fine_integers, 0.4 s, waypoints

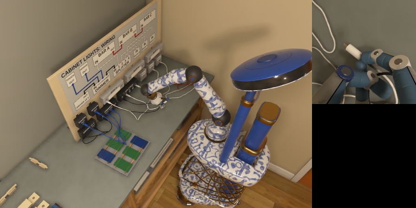R 473 22 51, -16 -49 -86, 22 83 -52, 12, tips 0 28 103, 7 -1 142, -7 -1 142. Base. Camera -148 976 1360, 38 -53 -76, -82 -57 0
47269,2168,5079,-3932,-29066,8029,1248,0,2799,10289,718,-106,14202,-739,-114,14197,0,0,0

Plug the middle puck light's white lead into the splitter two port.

51355,1518,6640,3355,-30842,7748,1461,0,2838,10232,-840,-242,13251,801,-248,13257,1,-14,0
